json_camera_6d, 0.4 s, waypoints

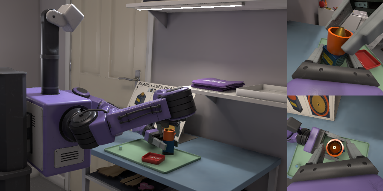R 115 163 1471, 15 72 68, 95 10 -31, 68. L 118 223 1472, 66 34 -67, -73 8 -67, 70. Base. Camera 499, 5 -99 -16
{"right": {"position": [0.115, 0.163, 1.471], "rotation": [0.289, -0.691, 0.662, 0.945, 0.095, -0.313], "gripper": 0.068}, "left": {"position": [0.118, 0.223, 1.472], "rotation": [0.178, -0.936, -0.305, -0.734, 0.080, -0.674], "gripper": 0.070}, "base": [0.000, 0.000, 0.000]}

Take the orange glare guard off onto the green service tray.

{"right": {"position": [0.115, 0.165, 1.471], "rotation": [0.288, -0.692, 0.662, 0.945, 0.096, -0.312], "gripper": 0.028}, "left": {"position": [0.119, 0.223, 1.472], "rotation": [0.178, -0.936, -0.304, -0.734, 0.080, -0.675], "gripper": 0.060}, "base": [0.000, 0.000, 0.000]}
